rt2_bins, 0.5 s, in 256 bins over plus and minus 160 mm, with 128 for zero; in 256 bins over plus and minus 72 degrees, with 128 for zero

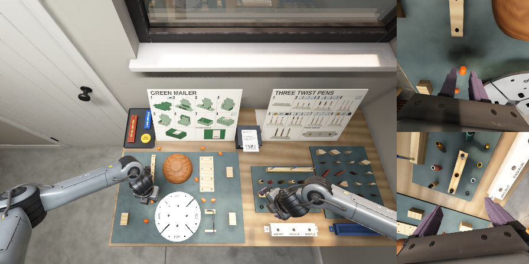R 219 -299 990, 0 0 -100, -86 -51 0, 94. L 238 217 913, -23 4 -97, -15 -99 0, 29. Base. Head 0 69. Camera 216 0 1814, 36 0 -93, 0 -100 0

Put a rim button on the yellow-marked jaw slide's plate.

0 128 128 128 128 128 128 0 129 127 107 128 128 129 176 128 128 128 128 128
